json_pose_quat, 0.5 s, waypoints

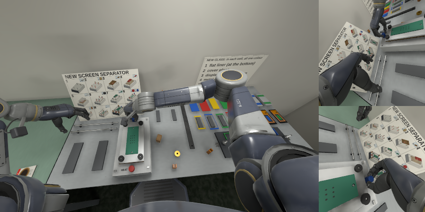R 441 109 103, 0 0 -100, 68 73 0, 14, tips 14 30 124, 24 58 125, 7 60 125, -10 43 56, -22 42 51. L 393 360 172, 0 0 -100, -65 76 0, 86, tips 15 4 125, 23 -97 126, 7 -97 125, -10 -40 66, -22 -39 60. Base. Head -6 52. Camera 109 -6 620, 62 -6 -78, -10 -99 0
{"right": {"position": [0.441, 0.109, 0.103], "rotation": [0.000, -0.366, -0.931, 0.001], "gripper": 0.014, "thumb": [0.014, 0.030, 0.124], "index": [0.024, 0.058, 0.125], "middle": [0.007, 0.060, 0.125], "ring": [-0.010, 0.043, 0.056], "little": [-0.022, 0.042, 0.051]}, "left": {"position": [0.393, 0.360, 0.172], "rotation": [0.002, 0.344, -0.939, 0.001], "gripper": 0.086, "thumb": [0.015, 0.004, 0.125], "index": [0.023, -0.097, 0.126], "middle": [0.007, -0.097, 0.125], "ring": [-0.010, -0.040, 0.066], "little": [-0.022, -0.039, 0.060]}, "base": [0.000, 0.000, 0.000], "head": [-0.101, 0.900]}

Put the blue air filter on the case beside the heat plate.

{"right": {"position": [0.440, 0.106, 0.120], "gripper": 0.021, "thumb": [0.014, 0.027, 0.124], "index": [0.023, 0.062, 0.125], "middle": [0.006, 0.064, 0.125], "little": [-0.021, 0.042, 0.051]}, "left": {"ring": [-0.010, -0.040, 0.067], "little": [-0.021, -0.039, 0.060]}, "base": [0.000, 0.000, 0.001]}
